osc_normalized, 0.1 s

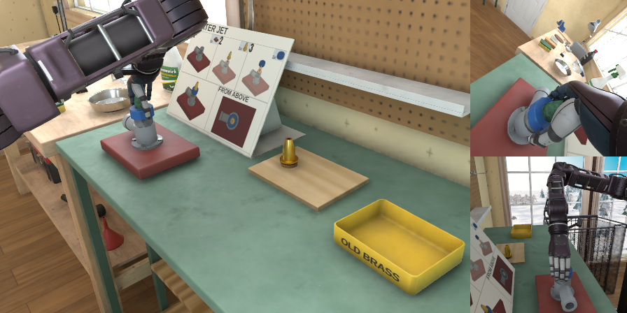R 537 10 124, 0 -1 -100, 48 88 0, 66, tips 13 0 104, 17 78 105, 3 78 106, -11 78 102, -23 78 91. Base. Camera -213 -718 515, 75 47 -47, 50 -87 -7

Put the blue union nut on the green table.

[-0.002, 0.003, 0.001, -0.001, 0.001, -0.175, -0.60, 0.000, 0.000, 0.000, 0.000, 0.000, 0.000, 0.000, 0.000, 0.000, 0.000, 0.000, 0.000, 0.000, 0.000, 0.000, 0.000, 0.000, 0.000]
